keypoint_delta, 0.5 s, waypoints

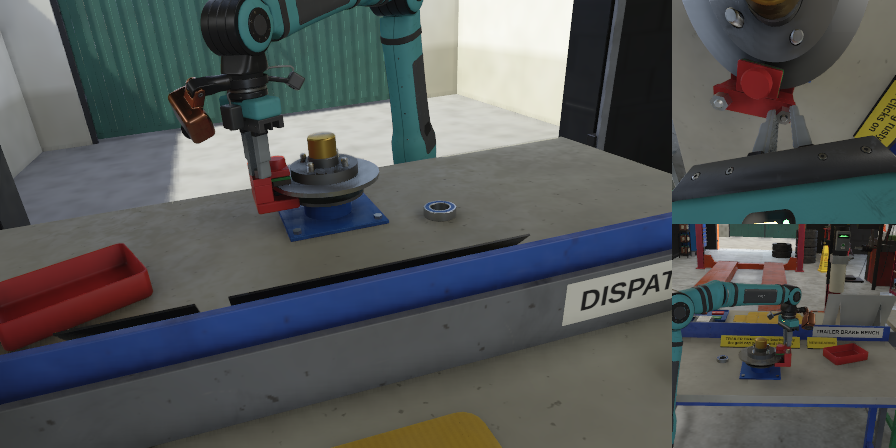R -150 249 782, 0 100 0, 67 0 -74, 18. Camera 371, -3 42 91, 100 8 0

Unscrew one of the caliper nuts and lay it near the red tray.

R501499502506501463492501535
